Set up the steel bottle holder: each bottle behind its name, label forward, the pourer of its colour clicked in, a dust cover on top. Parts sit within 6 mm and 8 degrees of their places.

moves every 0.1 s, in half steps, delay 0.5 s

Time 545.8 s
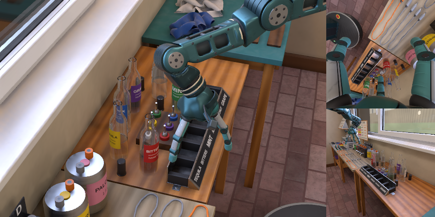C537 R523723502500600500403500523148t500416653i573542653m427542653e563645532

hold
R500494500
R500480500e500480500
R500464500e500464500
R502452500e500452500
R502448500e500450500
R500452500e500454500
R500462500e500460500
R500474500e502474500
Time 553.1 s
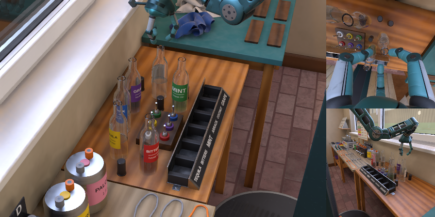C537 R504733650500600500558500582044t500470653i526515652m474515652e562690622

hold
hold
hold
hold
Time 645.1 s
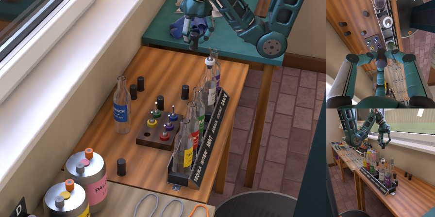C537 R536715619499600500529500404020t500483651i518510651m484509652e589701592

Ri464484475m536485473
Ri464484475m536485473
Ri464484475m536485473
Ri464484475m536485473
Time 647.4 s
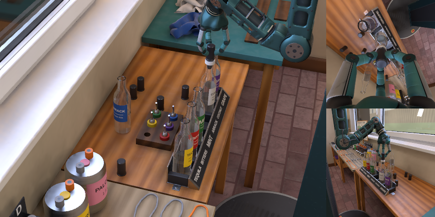C537 R545731626500600500514500401020t500483651i518510651m484509651e603701588

R500498500t500499500i501500500m499500500
Rt500499500
Rt500499499i501501499m499501499
Rt500498499i501501499m499501499
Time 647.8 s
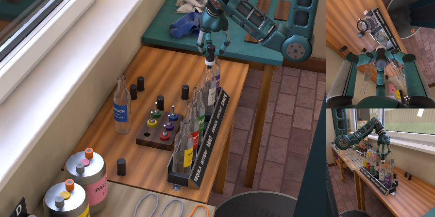C537 R545731626500600500514500401021t500483651i518510651m484509652e603701588

Rt500492500i506503500m493504500
Rt500491501i508505501m491505500
Ri506503501m493504501
Ri502501501
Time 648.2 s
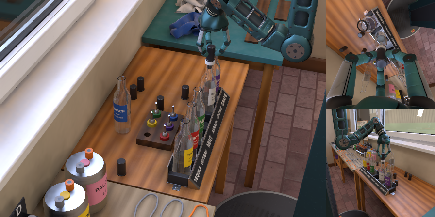C537 R545731626500600500514500401025t500481652i520511652m482510652e603702588

hold
R498492501t500495500i503502500m496502500
R500470502t500494500
R498448500
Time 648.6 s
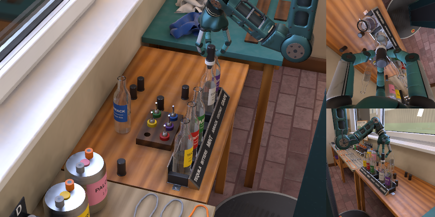C537 R545731626500600500514500401042t500472652i526515652m475515652e603701588

R493440496500494500500m498501500
R485446492500486500500
R472464487500480500500
R462486480498474500500
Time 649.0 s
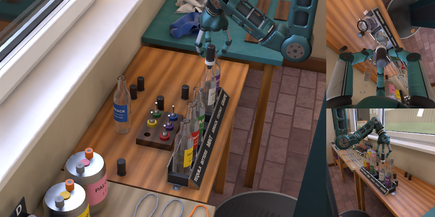C537 R545728626500600500514500401049t500468652i528516652m472516652e602702589

R453510476498470500500
R445532474500472500500
R439552470500478500500
R436568467500484502500
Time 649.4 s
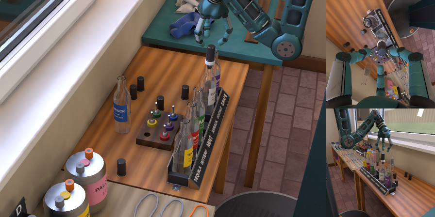C537 R541717624500600501523501403053t500465652i530517652m470517652e594702591

R436580467500488502500
R438584470500490502500
R441586471500490502500
R443586471500486502500
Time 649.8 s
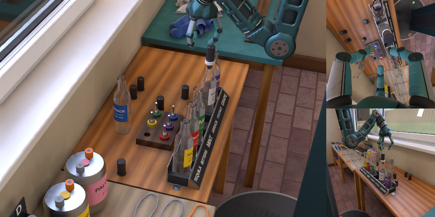C537 R530723618501600500542500409053t500465652i530517652m470517652e591701591

R443588473500484502500
R445588474500484502500
R445588474499484504500
R449582475499486504500
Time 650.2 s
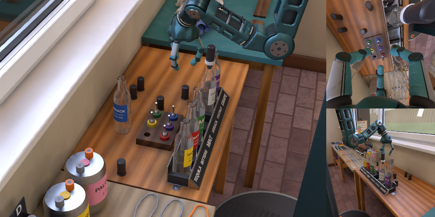C537 R516741611501600500550500414053t500465652i530517652m470517652e588701591

R460566479500488502500
R473546485500492502500
R487524495
R496506499
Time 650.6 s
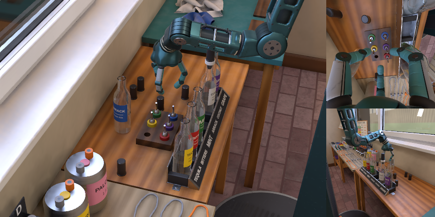C537 R504760605501600500561499421053t500465652i530517652m470517652e580700590

hold
hold
hold
hold
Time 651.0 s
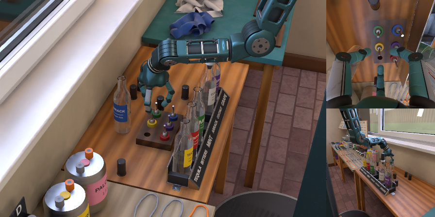C537 R498771602501600500566499425053t500465652i530517652m470517652e573698590

hold
R500518502t500503500i497498500m503498500
R499536504t500504500i496498500m504498500
R499554504i496498500m504498500
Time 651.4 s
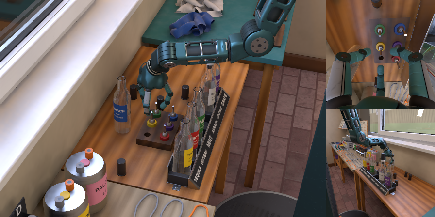C537 R497771602500600500566500425053t500465652i530517652m470517652e573698590

R498564501t500504500i496498500m504498500
R500556500t500504500i496498500m504498500
R500538498t500504500i496498500m504498500
R500520498t500504500i496498500m504498500
Rt500504500i496498500m504498500
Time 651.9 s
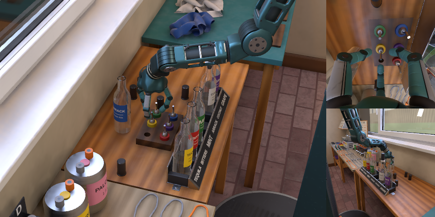C537 R497778603500600500566500425046t500469652i527515652m473516652e570697590

Rt500504500i496498500m504498500
Rt500504500i496498500m504498500
Rt500504500i496498500m504497500
Rt500499500i498499499m502499499
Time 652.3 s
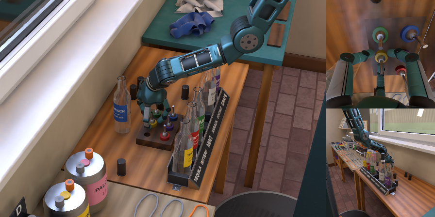C537 R497787602500600500566499425036t500473652i523513652m477513652e565695590

Rt500510496i485492493m514492493
Rt500520490i473485483m526485483
Rt500527484i466481475m534481475
Rt500526485
Rm532481477
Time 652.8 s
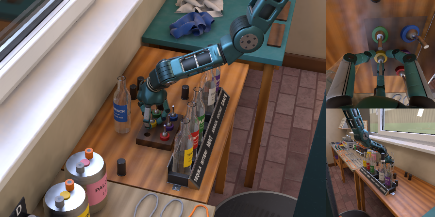C537 R497787602500600500566500425029t500477652i520511653m480511653e565695590

hold
R500486500
R500464500
R500438500
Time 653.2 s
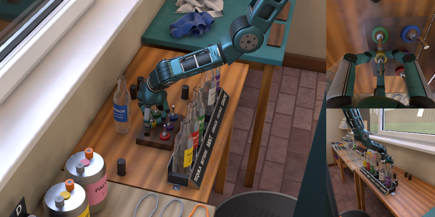C537 R497787602500600500566500425025t500479651i518511652m482510651e565695590

R502414499500498500500
R507404487500496500500
R514406470500494500500
R518414453500490498500
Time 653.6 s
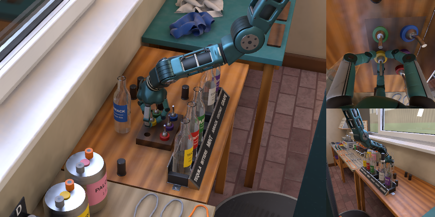C537 R497784602500600500566500424025t500479651i518511652m482510651e568696590

R524420440500488498500
R528426431500488498500
R531432425499488498500
R532436424499488498500
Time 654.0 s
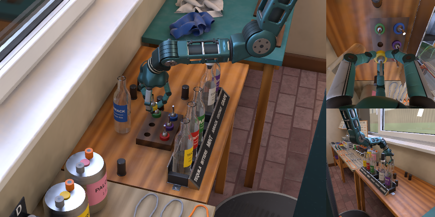C537 R498764600499600500567501426025t500479651i518511652m482510651e576699589

R533442420499488498500
R534448416498488500500
R534452414500488500500
R537460412500488498500
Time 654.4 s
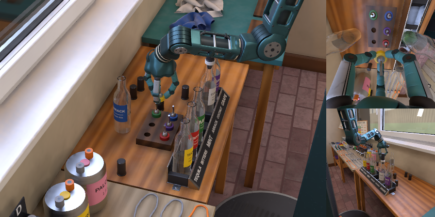C537 R505745583499600500575501433025t500480651i518511652m482510651e582700586

R536470408499486498500
R534482416499488498500
R527494435498490500500
R517502457
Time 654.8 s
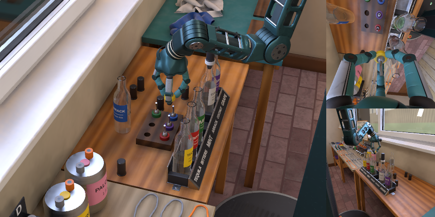C537 R512735567499600500580501440025t500480651i518511652m482510651e583700583

R507502481500498498500
hold
hold
R500500500498500500500
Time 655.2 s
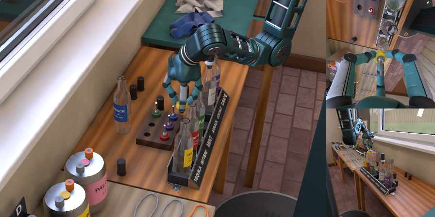C537 R520731549499600500585501448025t500480651i518511652m482510651e582699578

R500500500
hold
hold
R500516500
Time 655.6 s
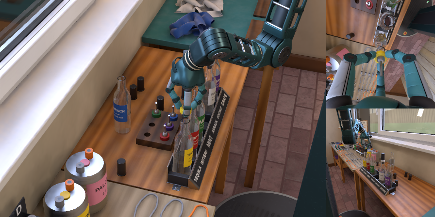C537 R520731547500600500585500448025t500480651i518511652m482510651e582699577

R500534498
R500538498
R500532500
R500518500
hold
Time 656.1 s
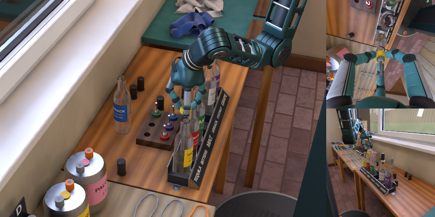C537 R520731547500600500585500448025t500479651i518511652m482510651e582699577

hold
R500508500
R500516500
R502522500
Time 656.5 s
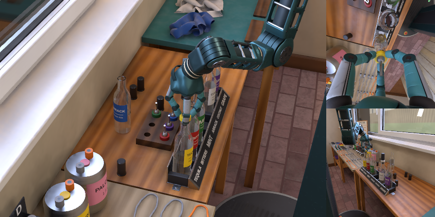C537 R520739547500600500585499448025t500480651i518511652m482510651e584700578

R502526500
R500526500
R500522500
R500510500
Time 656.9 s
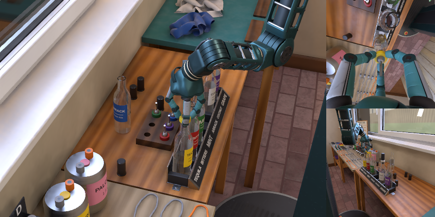C537 R520739547500600500585500448025t500480651i518511651m482510651e584700578

R500498500
R500488500
R500480500
R500482500
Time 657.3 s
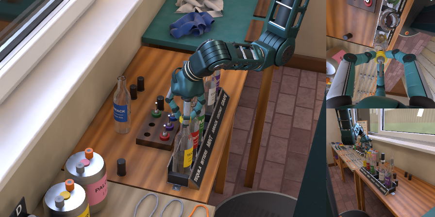C537 R520740547499600499585500448025t500480651i518511651m482510651e584700578

hold
hold
R500496500
hold
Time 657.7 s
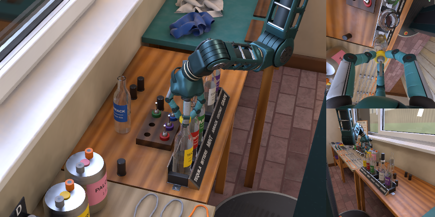C537 R520738547501600500585499448025t500479651i518511651m482510651e584700578

hold
hold
hold
hold
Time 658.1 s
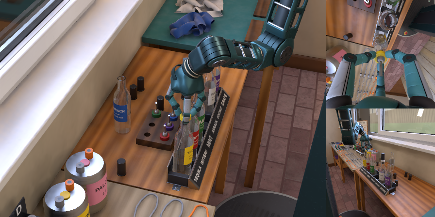C537 R520737547500600500585500448025t500480651i518511651m482510651e584700578

hold
hold
R500486500
R500474500
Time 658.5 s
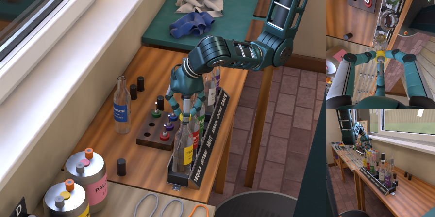C537 R520737547500600500585500448025t500480651i518511651m482510651e584700578

R500470500
R502470500
R502480500
hold
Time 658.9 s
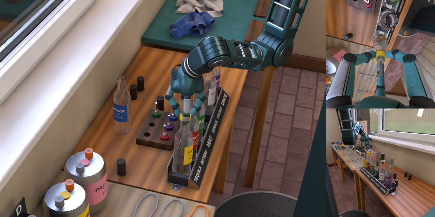C537 R520736547500600500585500448025t500480651i518511651m482510651e583700578

hold
hold
hold
hold
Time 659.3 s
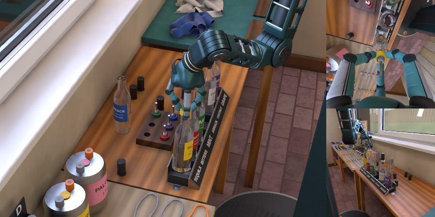C537 R520731547500600500585500448025t500480651i518511651m482510651e582699577

hold
hold
hold
R500518498
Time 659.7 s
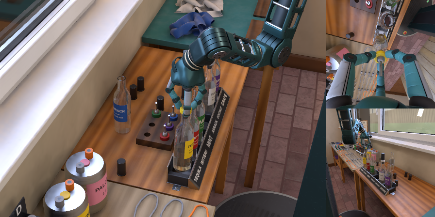C537 R520731547500600500585500448025t500480651i518511651m482510651e582699577

R500538498
R500540498
R500528500
R502514500
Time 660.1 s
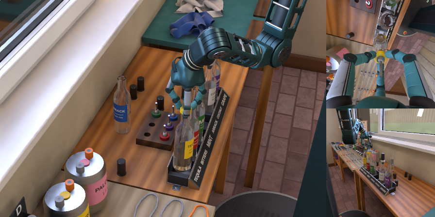C537 R520731547500600500585500448025t500480651i518511651m482510651e582699577

hold
R502500500
hold
R500502500t500519491i474485484m526485484
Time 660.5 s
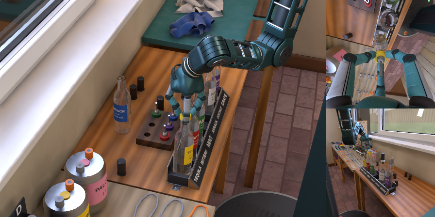C537 R520738547501600500585499448025t500480651i518511651m482510651e584700578

Rt500507497i490495496m509495496
R500500500t500499500i500500501m499500500
Rt500499500i501500500
Rt500499500i501501500m499501500
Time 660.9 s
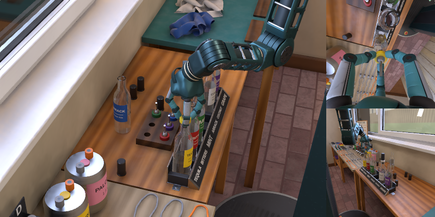C537 R520739547500600500585500448025t500480651i518511651m482510651e584700578

Rt500498499i501501499m499501499
Rt500494500i505503500m494503500
Rt500488501i510506500m490506501
Rt500490501m491505501
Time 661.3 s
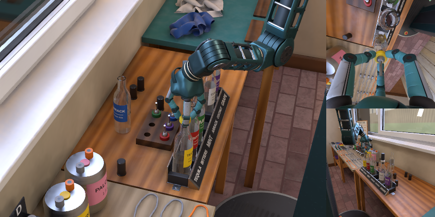C537 R520739547500600500585500448029t500477651i520512652m480511652e584700578

Rt500494501
Ri502501500
R500496500t500502500i498499500m503498500
R500476500t500504500i496498500
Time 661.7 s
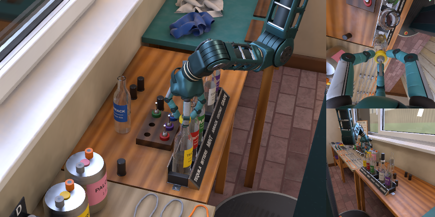C537 R520739547500600500585500448036t500473651i523513652m477513652e584700578

R500452500t500505500
R500428500t500502500m503498499
R498416500500496500500t500509497i489494496m512493495
R489428501500490500500t500501500i498499500m502499500
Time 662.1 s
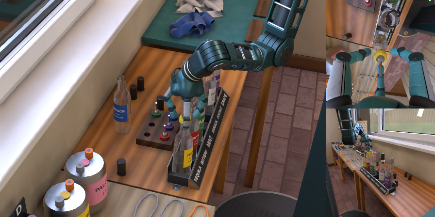C537 R520739547500600500585500448053t500465652i530518652m470517652e584700578

R479450503502486500500t500506499i493496498m507496498
R467474502502478500500t500496502i504503503m494503503
R456494501500470498500i504502502
R448514503500468498500
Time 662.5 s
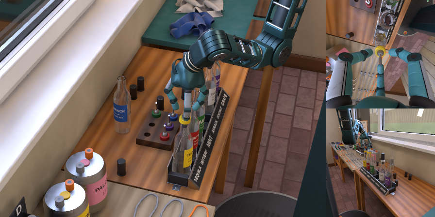C537 R520727547500600499586500448044t500470652i527515652m475515652e580698575

R441530504500470500500i502501500
R435548504500474502500
R431564503498476501500
R431574503498476501500
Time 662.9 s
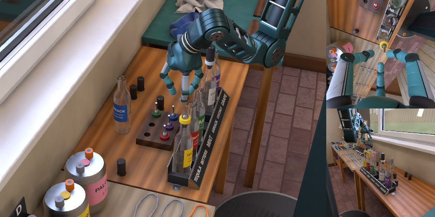C537 R515718547500600500592500461035t500473652i522513652m479512651e574697573

R433578504500478502500
R435580504499478504500
R437580503497476503500
R437580503498474501500
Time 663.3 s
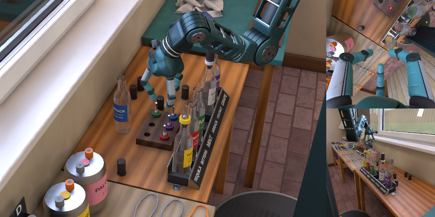C537 R501726548501600501598499482042t500470653i526515652m475515653e570695574

R439578503500476502500
R452564502499482504500
R467546502499488504500
R483524502500494502500
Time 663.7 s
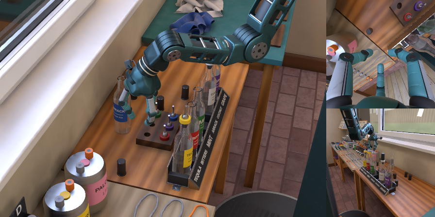C537 R485745549501600500600499502042t500470653i526515652m475515653e562692575

R496508499
hold
hold
hold
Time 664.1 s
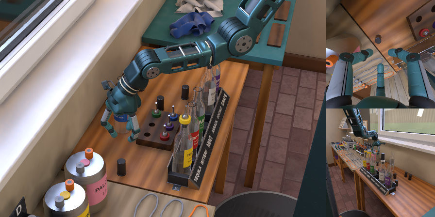C537 R475758549501600500599499515042t500470653i526515652m475515653e552686573

R500510500e502512500
R500526500e502528500
R502540500e500540500
R500548500e498540500
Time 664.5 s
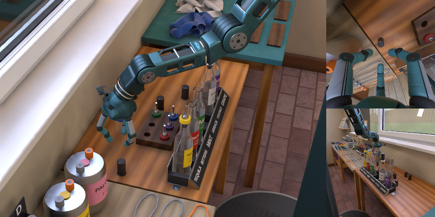C537 R473760549500600500599500517042t500470653i526515652m475515653e551685573

R500552500e496538499
R498544500e498538500
R500540500e502542500
R500534500e504544501
